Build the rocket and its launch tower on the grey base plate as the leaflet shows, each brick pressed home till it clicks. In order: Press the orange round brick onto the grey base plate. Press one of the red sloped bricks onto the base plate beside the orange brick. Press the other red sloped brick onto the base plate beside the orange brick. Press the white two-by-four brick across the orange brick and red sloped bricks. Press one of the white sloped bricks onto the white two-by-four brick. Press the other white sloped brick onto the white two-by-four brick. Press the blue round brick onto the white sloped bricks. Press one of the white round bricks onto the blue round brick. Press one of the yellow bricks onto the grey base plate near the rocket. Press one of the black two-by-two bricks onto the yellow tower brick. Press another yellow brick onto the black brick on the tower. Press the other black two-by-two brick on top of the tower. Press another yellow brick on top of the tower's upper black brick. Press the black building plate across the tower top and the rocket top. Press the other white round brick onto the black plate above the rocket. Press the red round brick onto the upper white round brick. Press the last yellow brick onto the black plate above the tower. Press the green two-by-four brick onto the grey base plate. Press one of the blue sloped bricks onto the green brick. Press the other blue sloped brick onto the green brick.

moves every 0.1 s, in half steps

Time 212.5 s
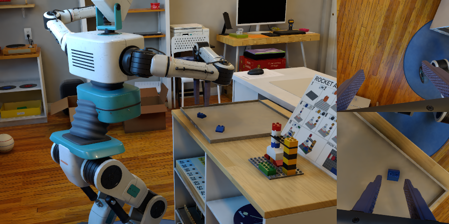C519 R534646704500600499431500572050e547591631 L412606809500600500566500425128e352548765

R500508503
hold
hold
R500516497
R500532497
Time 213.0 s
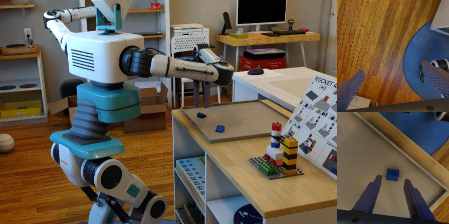C519 R534649704500600500431500572050e547592631 L412606809500600500566500425128e352548765

R500542497
R498542499500498500500
R500534500
R500524500
R500512500
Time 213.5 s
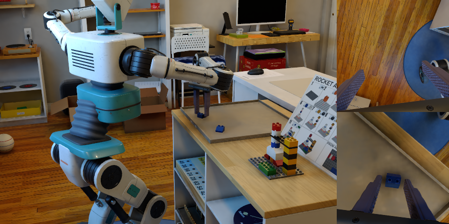C519 R534658704500600500430500571050e546596630 L412606809500600500566500425128e352548765

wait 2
R500500500500500500460
R500500500500500500460
R500500500500500500460
hold
R500500500500500500469
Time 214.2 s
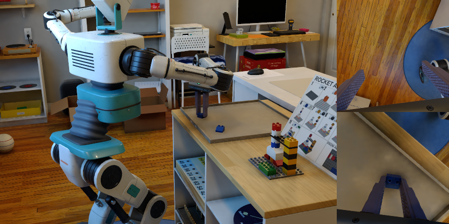C519 R534659704500600500430500571031e546596630 L412606809500600500566500425128e352548765

hold
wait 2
R500484500
R501466498
R500448493500498500500
R501440478500496500500
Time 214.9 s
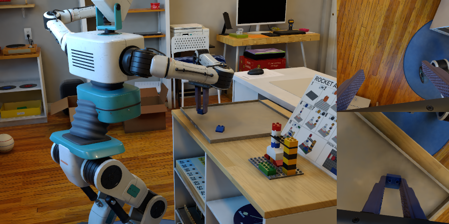C519 R534654704500600500430500571031e547594629 L412606809500600500566500425128e352548765

R506446446498490499500
R508462413498486499500
R511478390499482502500
R512492376499478502500
R513500371499476502500
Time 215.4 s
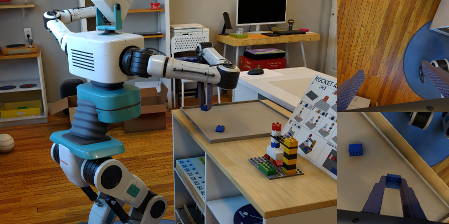C519 R537643680501600501420500560031e549589606 L412606809500600500566500425128e352549765

R512502369499474502500
R514502370497474500500
R514502370497472500500
R514502373499470502500
R517502372499470502500
